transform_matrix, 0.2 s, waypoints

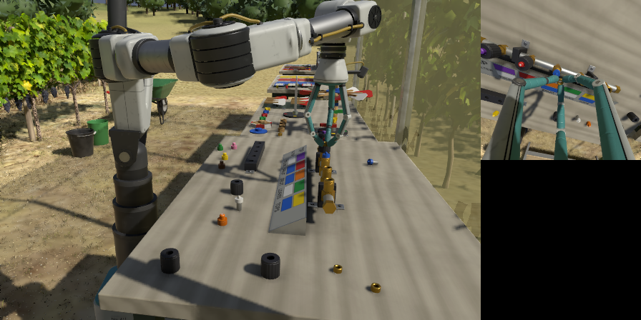R 563 -240 130, 0 0 -100, -35 -94 0, 10, tips 0 -12 199, 8 5 199, -11 6 199. Base. Camera 328 -1156 387, 2 95 -31, 100 -2 0
matrix: 0.936 -0.351 -0.002 0.563 -0.351 -0.936 -0.003 -0.240 -0.001 0.004 -1.000 0.130; gripper: 0.010; thumb: 0.000 -0.012 0.199; index: 0.008 0.005 0.199; middle: -0.011 0.006 0.199
base: 0.000 0.000 0.000

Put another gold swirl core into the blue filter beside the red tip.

matrix: 0.950 -0.313 0.006 0.568 -0.313 -0.950 0.005 -0.227 0.004 -0.007 -1.000 0.130; gripper: 0.000; thumb: 0.000 -0.005 0.197; index: 0.000 0.001 0.196; middle: -0.002 0.000 0.196
